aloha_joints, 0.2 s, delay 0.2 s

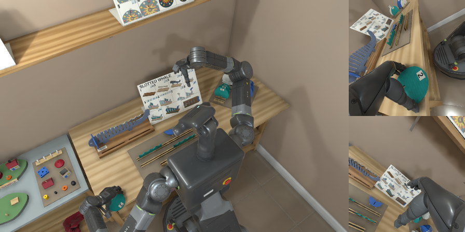R joints 113 38 -59 106 84 -114 64, 406 -156 517, 0 0 -100, 100 0 0, 96, tips 15 -12 123, 21 106 124, 4 106 125, -13 107 122, -28 104 102. L joints -41 54 27 106 97 -65 -79, 241 423 12, 4 0 -100, -44 90 -2, 96, tips 14 13 123, 21 -108 123, 4 -108 124, -13 -102 122, -28 -102 104. Torso joints 320. Base. Camera -360 325 1360, 54 -30 -79, -53 -85 -4
[-0.707, 0.945, 0.477, 1.844, 1.685, -1.142, -1.372, 1.00, 0.014, 0.013, 0.123, 0.021, -0.108, 0.123, 0.004, -0.108, 0.124, -0.013, -0.102, 0.122, -0.028, -0.102, 0.104, 1.980, 0.666, -1.033, 1.852, 1.467, -1.984, 1.111, 1.00, 0.015, -0.012, 0.123, 0.021, 0.106, 0.124, 0.004, 0.106, 0.125, -0.013, 0.107, 0.122, -0.028, 0.104, 0.102, 0.320, 0.000, 0.000, 0.000]

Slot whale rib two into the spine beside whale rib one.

[-0.729, 0.960, 0.479, 1.834, 1.726, -1.235, -1.542, 1.00, 0.016, 0.011, 0.123, 0.021, -0.106, 0.124, 0.004, -0.107, 0.124, -0.013, -0.102, 0.122, -0.028, -0.102, 0.104, 1.980, 0.665, -1.033, 1.852, 1.467, -1.985, 1.111, 1.00, 0.015, -0.012, 0.123, 0.021, 0.106, 0.124, 0.004, 0.106, 0.125, -0.013, 0.107, 0.122, -0.028, 0.104, 0.102, 0.320, 0.000, 0.000, 0.000]
